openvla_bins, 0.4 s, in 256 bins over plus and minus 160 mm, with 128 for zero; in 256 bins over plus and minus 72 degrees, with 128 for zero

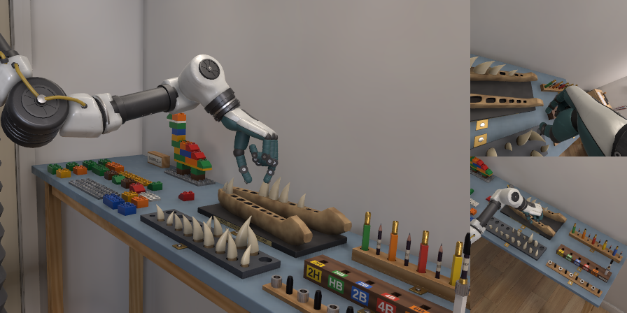R 44 39 1025, 2 100 6, 100 -2 -4, 11, tips 15 29 124, 15 65 126, 7 44 74, -10 40 66, -22 39 59. Base. Camera 1195, 4 -98 -20

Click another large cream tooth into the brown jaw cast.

123 131 121 128 130 129 28 128 128 128 128 128 128 128 128 128 128 128 128 128 128 128 128 128 128
